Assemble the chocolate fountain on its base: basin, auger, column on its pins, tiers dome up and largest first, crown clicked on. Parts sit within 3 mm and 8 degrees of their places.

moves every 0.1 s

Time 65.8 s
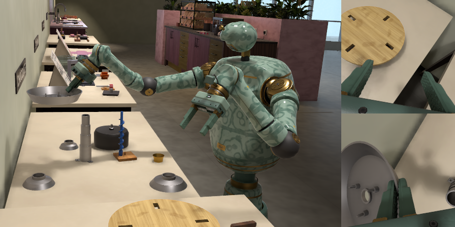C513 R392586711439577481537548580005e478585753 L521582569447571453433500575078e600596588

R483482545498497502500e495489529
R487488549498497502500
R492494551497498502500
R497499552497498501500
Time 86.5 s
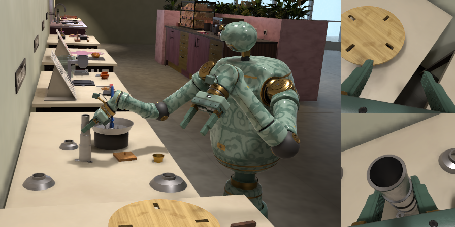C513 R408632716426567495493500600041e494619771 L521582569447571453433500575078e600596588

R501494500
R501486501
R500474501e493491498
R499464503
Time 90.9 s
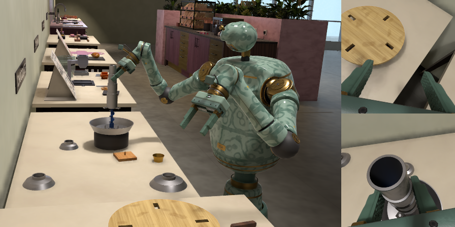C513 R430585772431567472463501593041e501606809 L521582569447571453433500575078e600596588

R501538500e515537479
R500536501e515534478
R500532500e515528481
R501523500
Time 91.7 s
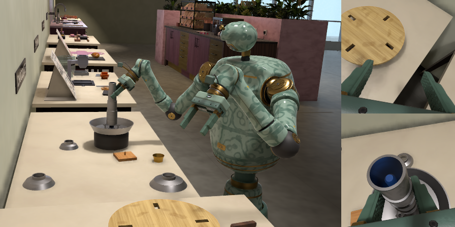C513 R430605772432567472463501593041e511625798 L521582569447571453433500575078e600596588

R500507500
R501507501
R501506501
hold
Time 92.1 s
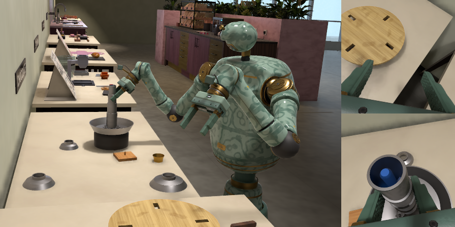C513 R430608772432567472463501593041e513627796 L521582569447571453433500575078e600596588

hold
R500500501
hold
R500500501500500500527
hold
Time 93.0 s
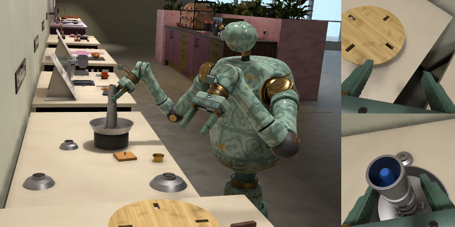C513 R431607772432567472463501593068e513627796 L521582569447571453433500575078e600596588

R509490504
R517481507
R522473507500499500500
R515465501500498500500e491473528
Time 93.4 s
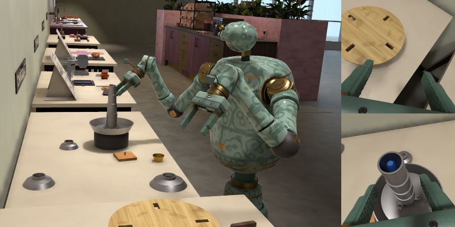C513 R438598775432567472462500593068e513623804 L521582569447571453433500575078e600596588

R503458493500496500500e480463524
R491455486500494500500e474455520
R486454481499494500503e471452513
R485453477499493501500e472452507
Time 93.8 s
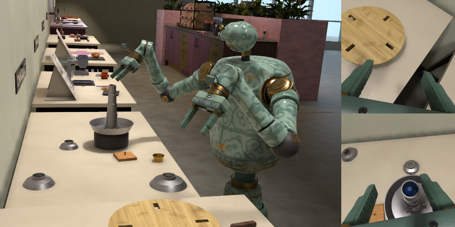C513 R434578768434567466455501589071e503604812 L521582569447571453433500575078e600596588

R486454473499492501500e474453501
R489456469499491501500e474458492
R493460464499489501500e474467482
R501470456498488502500e477480475
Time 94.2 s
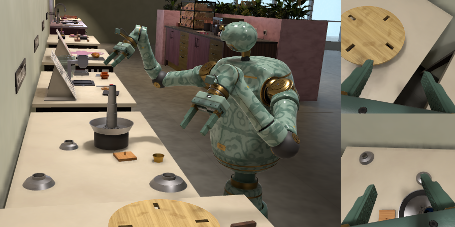C513 R430561754439567457443501582071e491585810 L521582569447571453433500575078e600596588

R509482450498487502504e481491473
R518498450499487502500e487503477
R525512453499488501500e493514482
R528523459498490501500e499521487
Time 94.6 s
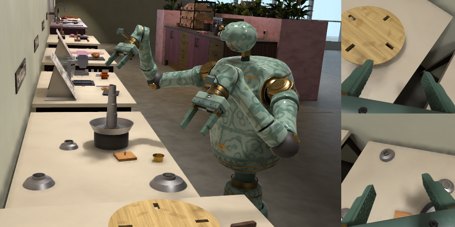C513 R438562733447565446430501571075e485585800 L521582569447571453433500575078e600596588

R529528464499491501500e503525491
R530532468499492500500e506527491
R530534470499493500503e508529491
R530536473499494500500e510531491
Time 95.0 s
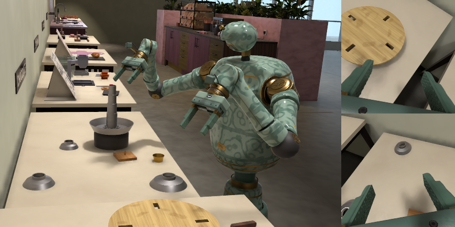C513 R451577719452564440422501563078e488597796 L521582569447571453433500575078e600596588

R530537474500494500500e511532490
R530536474500494500500e513532488
R530536474500494500500e516533486
R530537475500494500500e519534485
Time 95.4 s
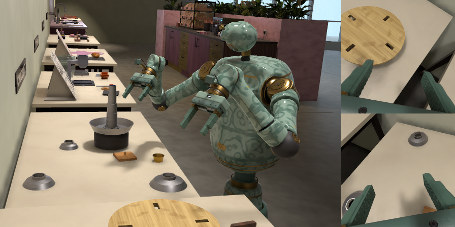C513 R464593707457563436417501556078e493611790 L521582569447571453433500575078e600596588

R530537475500494500500e522534485
R530536474499494500500e525533484
R530536474499494500500e529533483
R530537475500494500500e532531484
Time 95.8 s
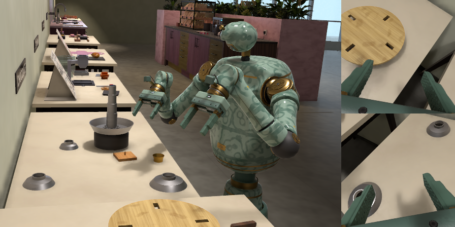C513 R477610696463563431412501548078e505626783 L521582569447571453433500575078e600596588

R530537475500494501503
R530536475500494501500
R529536475500495500500
R529536475499495500500
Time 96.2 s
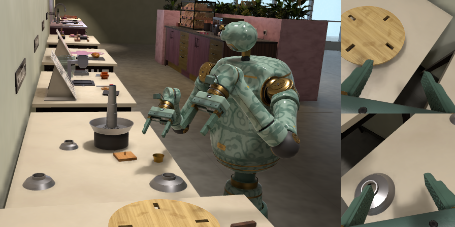C513 R490626684469563428408501540081e520637778 L521582569447571453433500575078e600596588

R530537475499494500500
R530537475499494500500
R529536475500494500500
R527533477500495501500
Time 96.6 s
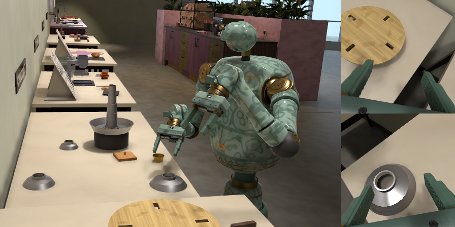C513 R501640675475562426406500533081e532642776 L521582569447571453433500575078e600596588

R523529480499496501500
R517521486500497500500
R510513492500498499500
R504506497
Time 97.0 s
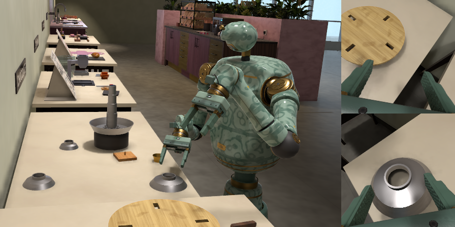C513 R509651668478562424404500528081e537644774 L521582569447571453433500575078e600596588

R501502500500499500500
hold
hold
R499502497
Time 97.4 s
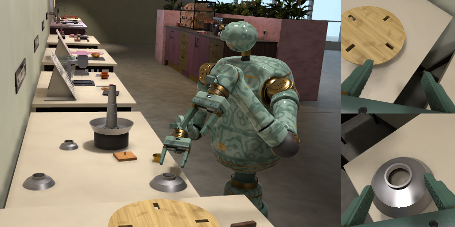C513 R509651667478562424404500527081e537644775 L521582569447571453433500575078e600596588

R498505493
R498509489
R497511486
R496511485
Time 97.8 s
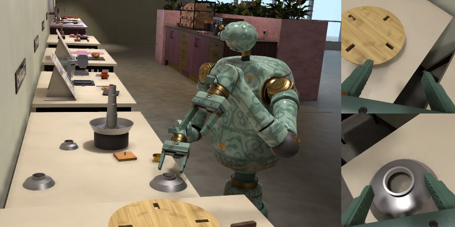C513 R508655662478562424404500527081e537644771 L521582569447571453433500575078e600596588

R496511486
R497509489
R498506492
hold
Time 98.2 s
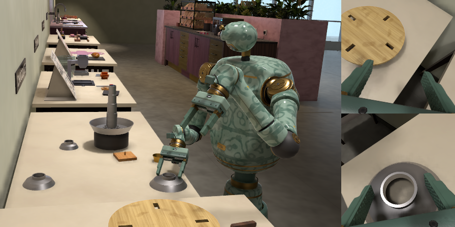C513 R507659657478562424404500527081e536644767 L521582569447571453433500575078e600596588

R500501500
R500500501500500500466
hold
hold
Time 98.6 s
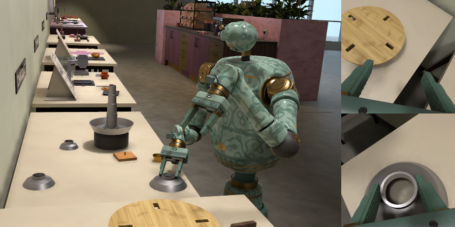C513 R506659658479562424404500527056e536644767 L521582569447571453433500575078e600596588

hold
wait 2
R500493500
R500486501
R497474504500501500500
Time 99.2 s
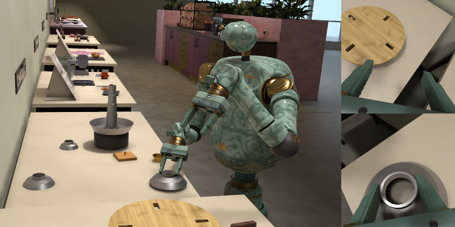C513 R506655658478562425404500528056e536644767 L521582569447571453433500575078e600596588

R492464509500502500500
R484460517500504500500
R476461525500507500500
R472464530500508500500
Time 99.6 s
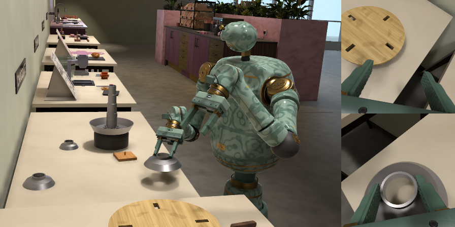C513 R498638666473562426406500535056e532643766 L521582569447571453433500575078e600596588

R471465532500508500500
R470466532500508500500e485495503
R470466531500508501500e483494502
R470466532500508501500e478492503
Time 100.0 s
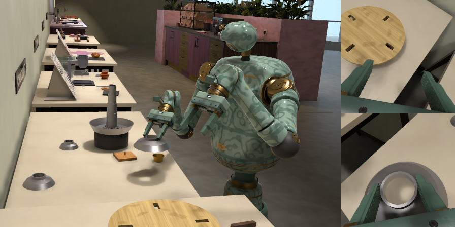C513 R485624680464562430411500546056e525641767 L521582569447571453433500575078e600596588

R470466532500508500500
R469466532500509500500
R470466532500509500500
R470466532500508500500
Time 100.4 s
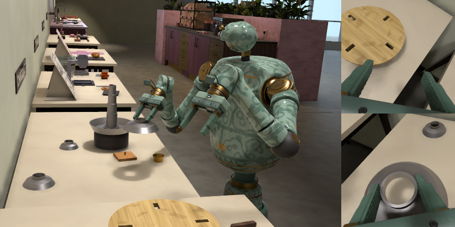C513 R472609694456562435417500556056e512635770 L521582569447571453433500575078e600596588

R470466532500508500500e469477513
R471467533500508500500e472476515
R471467534500509501500e474474520
R472468535500509501500e477473523
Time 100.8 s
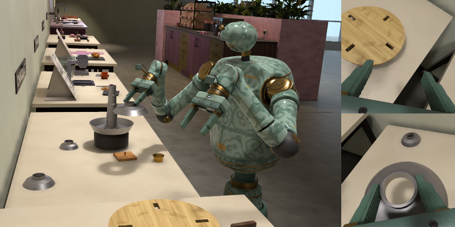C513 R459595709448562441425500566056e500624777 L521582569447571453433500575078e600596588

R472470537500509500500e481473524
R472471538500509500500e485474524
R473472539500509500500e489476523
R475475541500509500500e493479523
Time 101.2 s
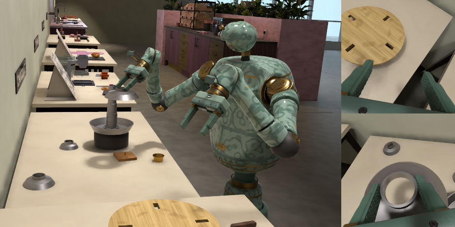C513 R447582726441562448435501576056e493612788 L521582569447571453433500575078e600596588

R475477544500509501500e496481523
R476480546500509501500e499485522
R478483548500510500500e502488520
R481488550500510500500e506493518
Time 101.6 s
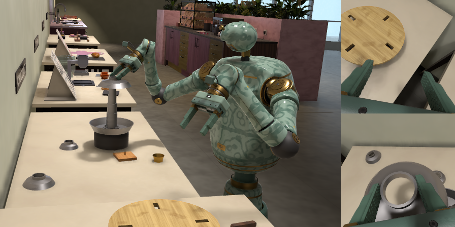C513 R438575744435562456444501583056e492605797 L521582569447571453434500575078e600596588

R484494551501510501500e509498516
R488501551501509501500e511505514
R492507548500508500500e513511509
R496515536500507500500e513517501
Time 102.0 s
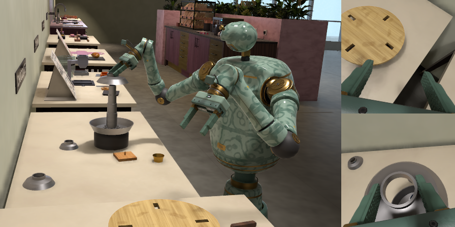C513 R432576768429561465456501590056e497607803 L521582569447571453433500575078e600596588

R498521523501505500500e512522493
R500521511e509520490
R500516504
R500509501
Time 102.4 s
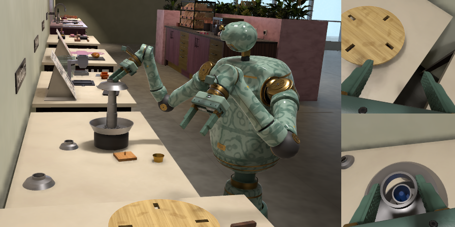C513 R431584772428562468459500591056e501615800 L521582569447571453433500575078e600596588

hold
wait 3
R501499500
R501499499
hold
